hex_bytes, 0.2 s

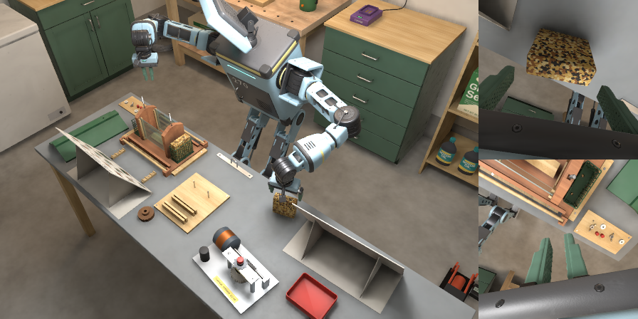R -461 1123 1651, 0 100 0, -100 0 -2, 17. L 155 1306 1072, 11 96 24, -92 0 39, 110. Base. Camera 1440, -2 72 70, 100 3 0

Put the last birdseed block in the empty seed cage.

800800800800800800D7984F8149028057FD81F011800800800
